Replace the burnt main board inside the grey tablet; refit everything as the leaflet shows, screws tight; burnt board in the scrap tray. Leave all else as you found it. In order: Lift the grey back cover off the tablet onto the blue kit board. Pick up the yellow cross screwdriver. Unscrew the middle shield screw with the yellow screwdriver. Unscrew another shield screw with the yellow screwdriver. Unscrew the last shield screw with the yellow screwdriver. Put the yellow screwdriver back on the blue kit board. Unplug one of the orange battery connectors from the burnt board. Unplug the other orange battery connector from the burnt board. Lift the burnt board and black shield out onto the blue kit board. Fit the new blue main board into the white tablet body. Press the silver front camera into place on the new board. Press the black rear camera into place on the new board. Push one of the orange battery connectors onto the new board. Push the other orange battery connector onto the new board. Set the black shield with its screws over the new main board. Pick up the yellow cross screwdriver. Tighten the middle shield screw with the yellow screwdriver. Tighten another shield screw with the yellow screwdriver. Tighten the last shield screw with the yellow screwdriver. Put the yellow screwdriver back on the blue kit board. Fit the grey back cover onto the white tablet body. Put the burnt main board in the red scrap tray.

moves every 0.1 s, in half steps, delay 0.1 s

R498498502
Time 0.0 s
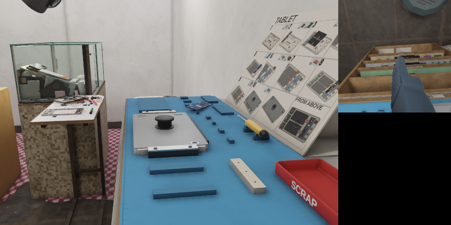C515 R426519349500600500522500597090e368389388

B503503500
B510511500
B520521500
B529531500
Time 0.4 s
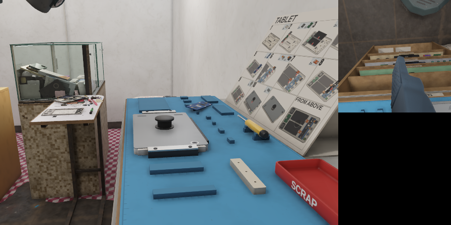C515 R429519351500600500522499597090e370389389

B536538500
B541544500
B543546501
B542545501
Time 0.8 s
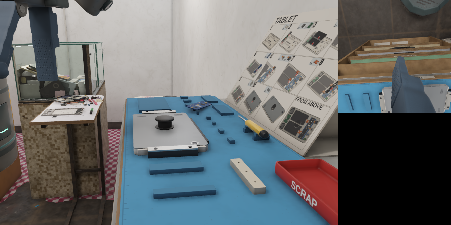C515 R449519364500600500522500597090e388389401

B539542500
B533536500
B525527500
B516516500
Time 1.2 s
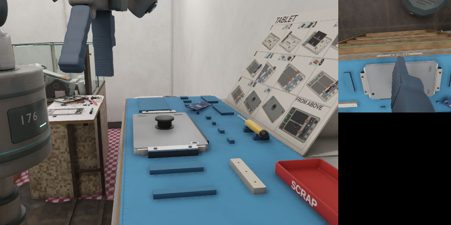C515 R467519377500600500522500597090e407389414

hold
hold
hold
hold
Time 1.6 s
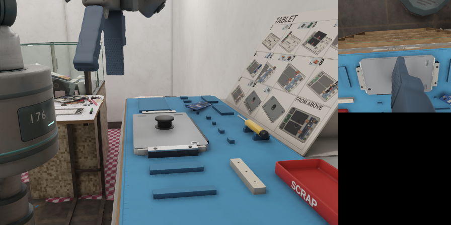C515 R470519379500600500522500597090e412389417

hold
hold
hold
R521502512500488500485
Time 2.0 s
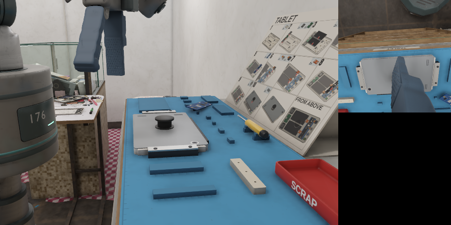C515 R470519378500600500522500597090e412389417

R546508524500476500466
R571514536500464500500
R582514542500458500500
R571512536500464498500
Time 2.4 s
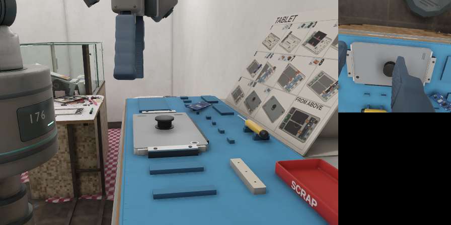C515 R481521384499600500503500600058e418392417

R548508526500474498500
R521502514500486498500
R506498506
hold
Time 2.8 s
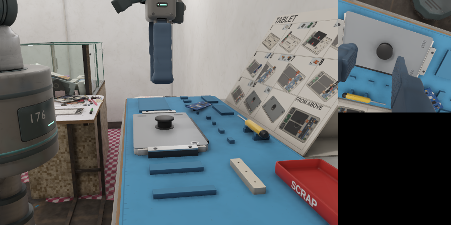C515 R490523388500600500486500599056e425395419

hold
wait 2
R496496502
hold
hold
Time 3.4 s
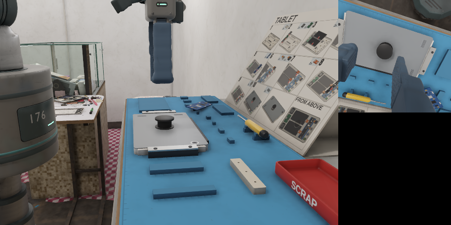C515 R490523388500600500487500599056e425395419

hold
R502518506
R505540508
R507548509
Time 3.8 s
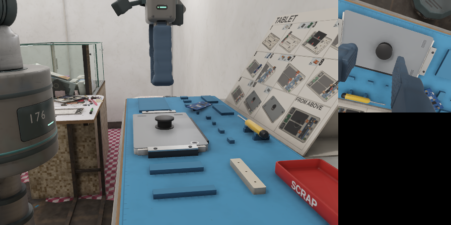C515 R491525389500600500487500599056e426396418

R505540508
R502520504
R498506502
hold
